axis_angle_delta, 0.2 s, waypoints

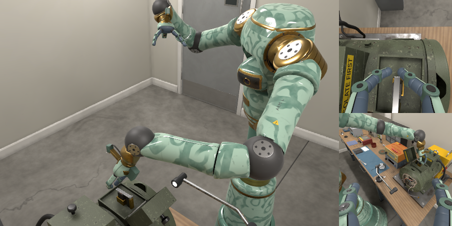R 312 -96 1451, -6 90 -44, 99 11 10, 83, tips 0 -50 96, 0 49 97. L 486 244 1205, 42 -20 -88, -69 -70 -17, 6, tips 0 8 97, 0 -9 97. Camera 398 795 1736, -8 -85 -51, -100 10 -1

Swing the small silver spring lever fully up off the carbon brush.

right position: -0.1 0.1 0.0; rotation: -0.01 -0.99 -0.17 0.1
left position: 0.1 0.0 -1.3; rotation: 0.11 -0.19 -0.98 0.3; gripper: 0.0; thumb: 0.0 -0.5 0.0; index: 0.0 0.5 0.0
